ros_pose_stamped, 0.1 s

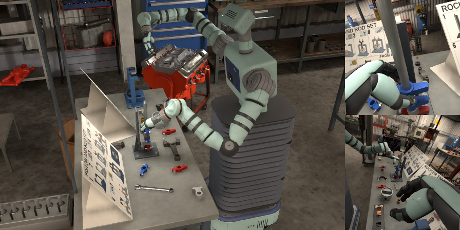R 454 -338 337, -39 27 -88, 57 82 0, 25, tips 13 20 105, 20 58 105, 6 58 106. L 583 122 135, 25 -48 -84, -93 -37 -6, 35, tips 13 -15 105, 20 -63 106, 5 -63 106. Base. Camera 755 1500 1074, -18 -83 -53, -97 22 -2
right_pose: {position: {x: 0.4540, y: -0.3385, z: 0.3373}, orientation: {x: -0.290, y: -0.925, z: -0.073, w: 0.233}}
right_gripper: {position: 0.0253}
right_thumb: {thumb_x: 0.0127, thumb_y: 0.0201, thumb_z: 0.1045}
right_index: {index_x: 0.0200, index_y: 0.0579, index_z: 0.1052}
right_middle: {middle_x: 0.0056, middle_y: 0.0581, middle_z: 0.1058}
left_pose: {position: {x: 0.5832, y: 0.1220, z: 0.1346}, orientation: {x: 0.789, y: -0.544, z: 0.253, w: 0.133}}
left_gripper: {position: 0.0349}
left_thumb: {thumb_x: 0.0127, thumb_y: -0.0154, thumb_z: 0.1045}
left_index: {index_x: 0.0205, index_y: -0.0628, index_z: 0.1057}
left_middle: {middle_x: 0.0048, middle_y: -0.0630, middle_z: 0.1058}
base: {forward: 0.0000, left: 0.0000, turn_left: 0.000}

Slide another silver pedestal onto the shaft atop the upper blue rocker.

right_pose: {position: {x: 0.4538, y: -0.3384, z: 0.3374}, orientation: {x: -0.290, y: -0.925, z: -0.072, w: 0.233}}
right_gripper: {position: 0.0256}
right_thumb: {thumb_x: 0.0129, thumb_y: 0.0202, thumb_z: 0.1046}
right_index: {index_x: 0.0200, index_y: 0.0586, index_z: 0.1052}
left_pose: {position: {x: 0.5824, y: 0.1225, z: 0.1383}, orientation: {x: 0.789, y: -0.544, z: 0.253, w: 0.133}}
left_gripper: {position: 0.0346}
left_thumb: {thumb_x: 0.0128, thumb_y: -0.0157, thumb_z: 0.1045}
left_index: {index_x: 0.0205, index_y: -0.0630, index_z: 0.1056}
left_middle: {middle_x: 0.0048, middle_y: -0.0628, middle_z: 0.1057}
